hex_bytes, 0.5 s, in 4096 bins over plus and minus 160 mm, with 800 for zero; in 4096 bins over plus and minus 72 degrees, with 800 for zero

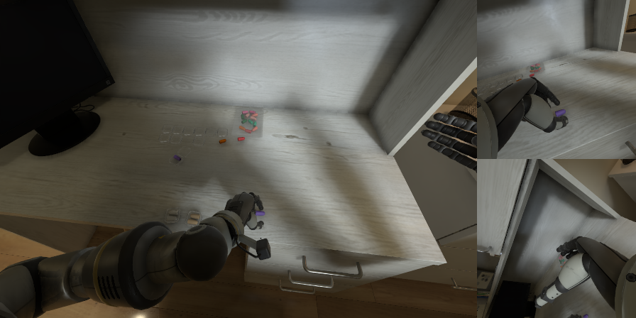R 297 181 200, -90 -11 42, 35 40 85, 81, tips 13 -10 103, 18 89 104, 3 90 105, -11 90 102, -24 88 86. L 51 438 190, 50 86 10, -4 14 -99, 14, tips 12 -21 104, 13 -58 105, 5 -37 62, -8 -34 55, -18 -33 50. Camera 1231, 0 77 63, 100 0 0

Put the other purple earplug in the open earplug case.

80080080280080080000080080080080080080080080080080080080080080080076173E92D7D380D84FD21800800800800800800800800800800800800800800800
